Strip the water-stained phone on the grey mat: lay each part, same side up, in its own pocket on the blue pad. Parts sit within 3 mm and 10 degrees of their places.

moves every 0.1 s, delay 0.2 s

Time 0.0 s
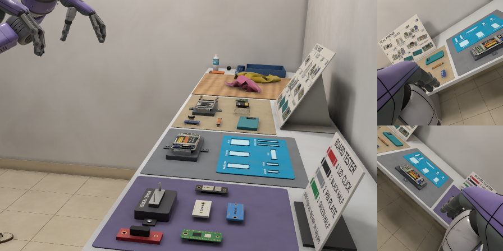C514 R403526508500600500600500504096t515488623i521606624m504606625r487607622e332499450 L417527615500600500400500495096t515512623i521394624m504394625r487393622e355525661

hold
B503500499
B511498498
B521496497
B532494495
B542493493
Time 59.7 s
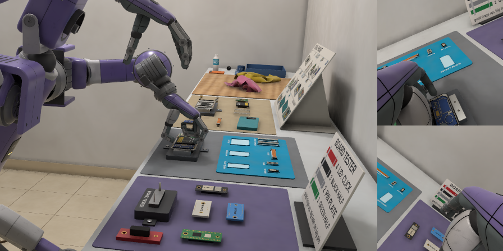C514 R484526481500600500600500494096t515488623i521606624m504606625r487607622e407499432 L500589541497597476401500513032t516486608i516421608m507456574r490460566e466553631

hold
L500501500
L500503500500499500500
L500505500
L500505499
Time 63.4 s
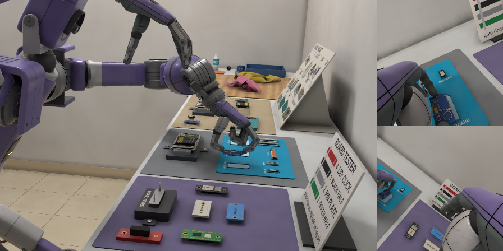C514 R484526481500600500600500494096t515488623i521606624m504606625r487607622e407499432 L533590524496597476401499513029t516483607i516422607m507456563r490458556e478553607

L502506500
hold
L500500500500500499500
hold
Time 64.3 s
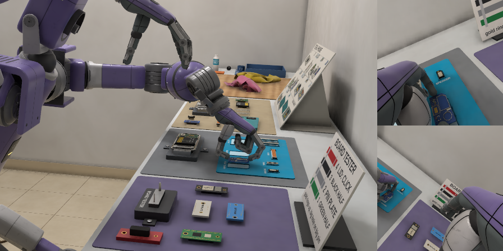C514 R484526481500600500600500494096t515488623i521606624m504606625r487607622e407499432 L535593523497597476401500513029t516483607i516422607m507456563r490458556e479555606

L499507501
L500505500
L500503500
hold
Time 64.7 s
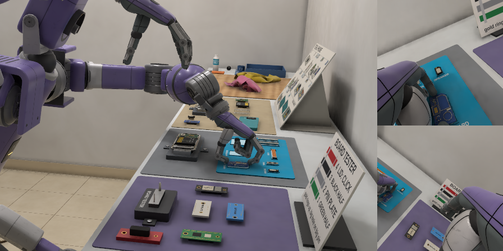C514 R484526481500600500600500494096t515488623i521606624m504606625r487607622e408499432 L534596523497597476401501513029t516483607i516422607m507456563r490458556e478556607

L500501500
hold
hold
L500499500t500495498i500505499m500499500r500499500
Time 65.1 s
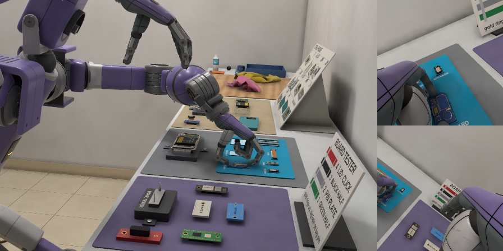C514 R484526481500600500600500494096t515488623i521606624m504606625r487607622e407499432 L535596523497597476401501513029t516483607i516422607m507456563r490458556e478556607

L500498500t500498500i500502500
L500496500t500501500i500499500m500501500r500501500
L500493500t500502501i500499502m500501500r500501500
L499488501t500503501i500498503
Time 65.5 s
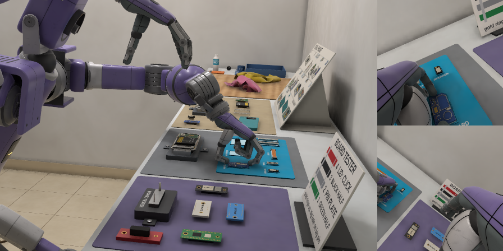C514 R484526481500600500600500494096t515488623i521606624m504606625r487607622e407499432 L534596523497597476401500513029t516483607i516422608m507455563r490457556e478556606

L497483503501500500500t499503502m500500504r500501503
L489479509502500500500m500501506r500501505
L480478517504500500500m500500506r500500507
L472481525506500499500i500500499m500500506r500501506e491483524
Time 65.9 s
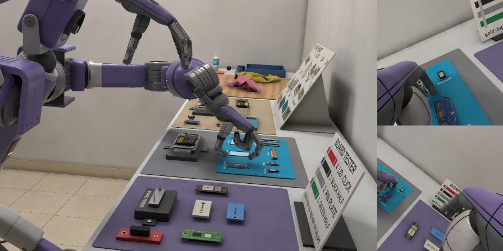C514 R484526481500600500600500494096t515488623i521606624m504606625r487607622e407499432 L532589525497597477401500513033t515486609i516420611m507457566r490459559e478553608

L465485530508500499500m500500506r500501505
L461491533508500500500
L461496533508500500500
L462502534509500500500
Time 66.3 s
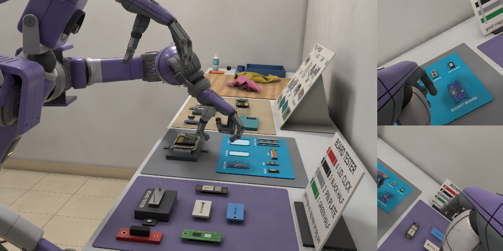C514 R484526481500600500600500494096t515488623i521606624m504606625r487607622e407499432 L519583537499599487401501513033t515486609i516420610m507457573r490460565e473547619

L464506532508500500500
L471511525506500500500e487498519
L480514517505500500500
L489514509
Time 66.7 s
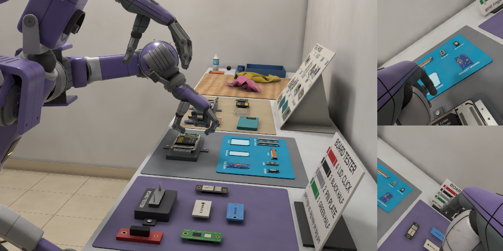C514 R484526481500600500600500494096t515488623i521606624m504606625r487607622e408499432 L504585550500600497401501513033t515486609i516420610m507457574r490460566e467546629

L496513503
L500510500
L501506500
L500503500
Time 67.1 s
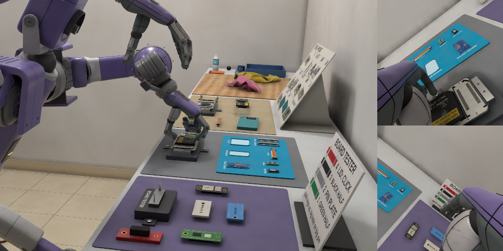C514 R484526481500600500600500494096t515488623i521606624m504606625r487607622e408499432 L501590552500600500401500513033t515486609i516420610m507457574r490460566e466548631

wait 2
L500500500
Lt501497498i500503498
Lt501495497i500505498
Li500505498
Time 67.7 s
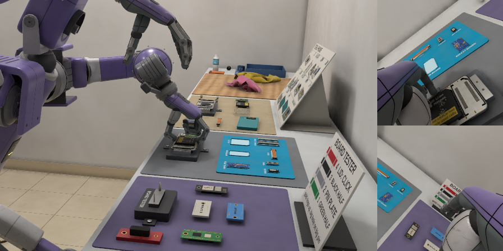C514 R484526481500600500600500494096t515488623i521606624m504606625r487607622e407499432 L501591552500600500401500513032t515486609i516420609m507457574r490460566e466548631

Lt500501500i500499500
Lt500499501i500502500m500499499
Lt500497500i501504499m500500497r500500497
hold
Lm500500497r500500497
Lt500496499m500500497r500500497
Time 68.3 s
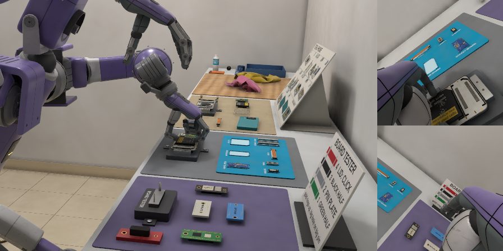C514 R484526481500600500600500494096t515488623i521606624m504606625r487607622e408499432 L501590552500600500401500513029t516484608i516422608m507457572r490460564e466548631

Lm500500497r500500497
Lm500500497
L500500500i500504499m500500497r500499498
L500498500
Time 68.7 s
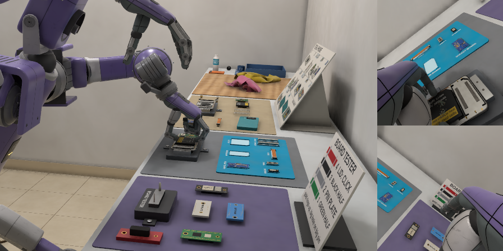C514 R484526481500600500600500494096t515488623i521606624m504606625r487607622e408499432 L501590552500600500401500513029t516483607i516422608m507457568r490460560e466548631

L501494500t501494498i501506498m500500497r500499498
L503489501
L506486503m500499498r500499498
L517487510
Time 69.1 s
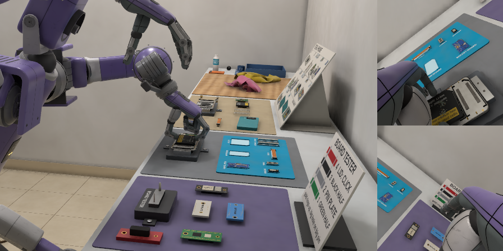C514 R484526481500600500600500494096t515488623i521606624m504606625r487607622e408499432 L502588553500600500401500513029t517483607i516422608m507457565r490459558e466547631

L529490516
L539494522m500499499r499499499e493499509
L543498523e495499506
L545502525
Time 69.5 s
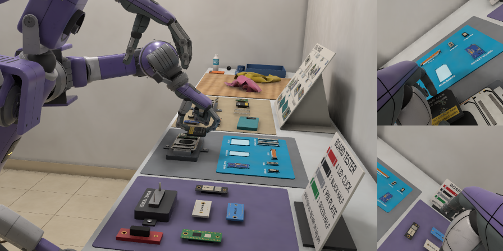C514 R484526481500600500600500494096t515488623i521606624m504606625r487607622e407499432 L513584559500600500401500513029t517482607i516422608m507456564r490458557e464546634

L545505525
L543508524
L538509520
L530511516
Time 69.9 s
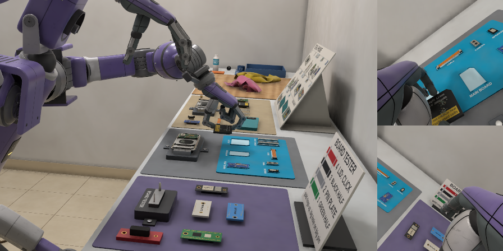C514 R484526481500600500600500494096t515488623i521606624m504606625r487607622e407499432 L532585569499600500401499513029t517482607i516422608m507455563r489457556e464548634

L521511511
L511510505
L504509502
L501505500
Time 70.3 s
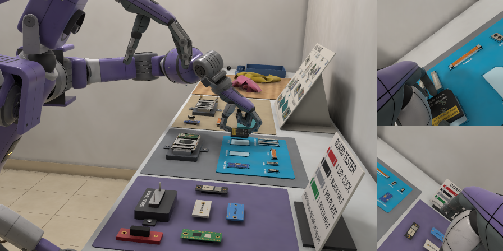C514 R484526481500600500600500494096t515488623i521606624m504606625r487607622e407499432 L541590574500600500401500513029t517482607i516422608m507455563r489457556e465551632

L500502500t499495499
hold
hold
hold
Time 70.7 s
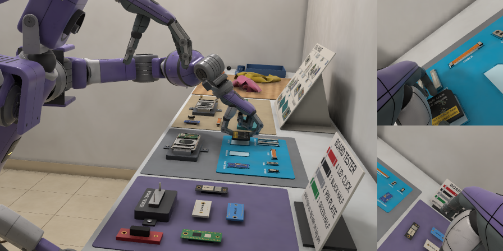C514 R484526481500600500600500494096t515488623i521606624m504606625r487607622e407499432 L542591575500600500401500513029t516483607i516422608m507455563r489457556e465551632

L500501501495500501500
L500503502490501501500
L500505503490501501500e493504509
L500506502492501501500
